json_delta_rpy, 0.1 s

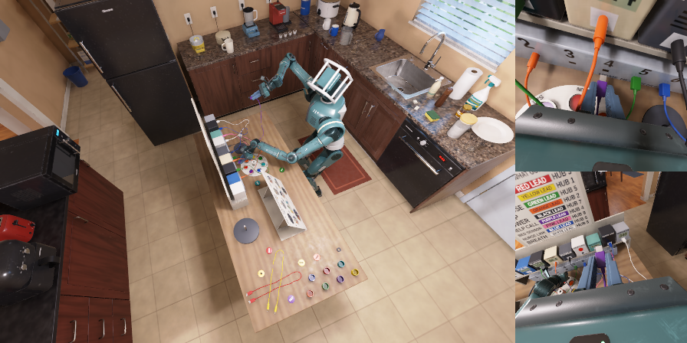R 538 -161 409, 89 8 -44, 10 -100 0, 17. L 703 157 59, 65 18 -74, 27 -96 0, 17. Base. Camera 563 1197 1508, 1 -54 -84, -99 11 -8

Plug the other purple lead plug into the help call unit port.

{"right": {"grip": 0.00}, "left": {"position": {"x": 2.7, "y": 0.3, "z": -3.8}, "grip": 0.00}}
